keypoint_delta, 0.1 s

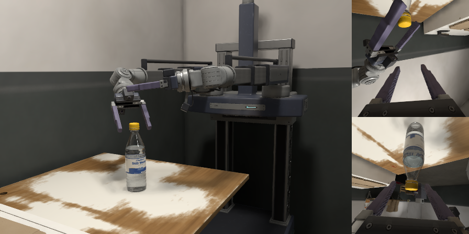R -131 160 908, 28 62 -74, 93 0 36, 80. L -132 42 917, -99 12 1, -1 0 -100, 58. Camera 1129, 0 14 99, 100 2 0

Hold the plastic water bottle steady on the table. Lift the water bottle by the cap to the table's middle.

R501527499 L501527499499497501499497501
